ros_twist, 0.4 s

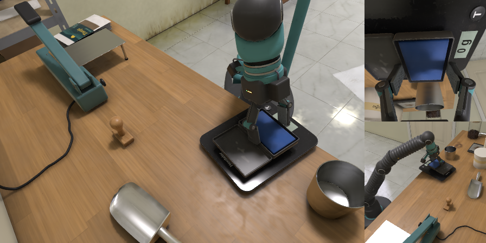R 642 -104 959, 28 20 -94, -57 82 1, 71. Camera 955 -225 1376, -63 -12 -77, -6 99 -11

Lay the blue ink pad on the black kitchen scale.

twist: {linear: {x: -0.002, y: -0.003, z: -0.008}, angular: {x: -0.01, y: 0.00, z: 0.02}}
gripper: {position: 0.062}
